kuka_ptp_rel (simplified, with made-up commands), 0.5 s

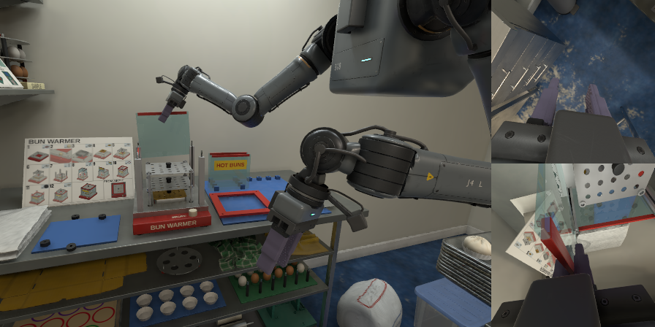R joints 43 8 36 78 29 -99 102, 619 -530 375, 50 12 -86, -24 97 0, 8. L joints -33 4 3 137 -37 -82 -9, 296 225 208, 34 0 -94, -67 -70 -25, 42. Torso joints 664. Base. Camera 402 621 482, -12 -96 -25, -99 11 5

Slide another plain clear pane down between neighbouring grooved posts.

R: PTP_REL {A1 -1.18, A2 -5.11, A3 10.80, A4 -6.16, A5 -2.41, A6 11.89, A7 -7.12}
R: GRIP(0.0)
